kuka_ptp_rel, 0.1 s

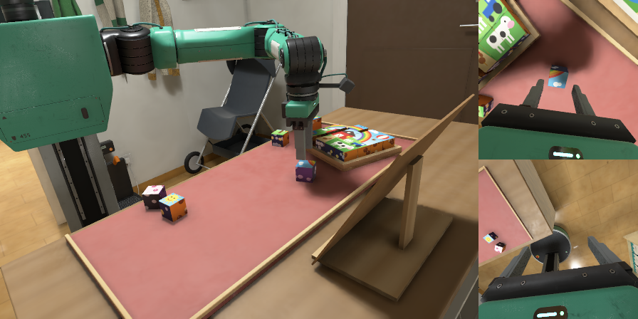R joints 116 45 -90 107 -67 102 -115, 514 -199 331, 0 0 -100, 0 -100 0, 110. L joints 74 78 -76 103 86 -90 63, 516 499 87, -1 1 -100, 61 -79 -1, 54. Torso joints 586. Base. Camera 1077 73 385, -83 38 -41, 46 88 -11

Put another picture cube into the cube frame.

L: PTP_REL {A1 -0.79, A2 0.01, A3 -0.30, A4 -0.12, A5 -0.40, A6 1.02, A7 -0.10}
